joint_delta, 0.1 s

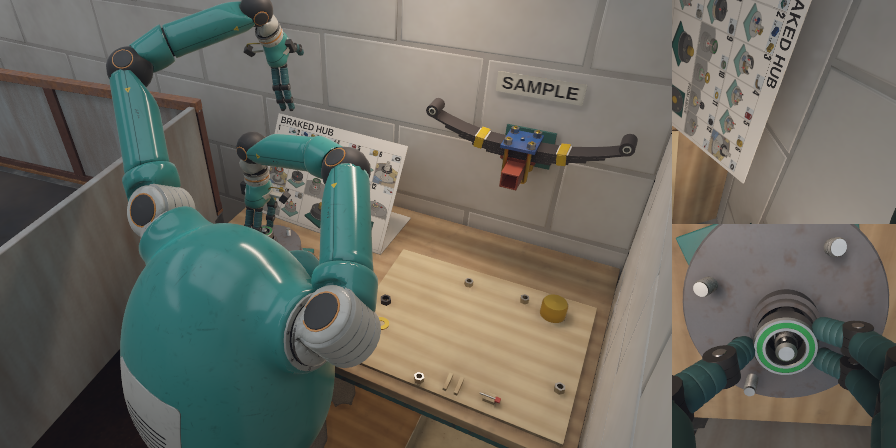R joints 125 -6 -87 65 -64 76 73, 282 257 148, 0 0 -100, -94 -34 0, 37, tips 0 -27 145, 12 26 147, -12 27 147. L joints 149 81 -118 88 -72 80 57, 518 356 438, 48 10 -87, 76 44 47, 126, tips 0 86 138, 12 -85 140, -12 -86 139. Torso joints 485. Base. Camera -404 -648 1010, 57 55 -61, 67 -74 -4

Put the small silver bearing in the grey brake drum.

R493496493502494491502485t500509498i500493498m500494498 Lt500500500i500501501m500500500
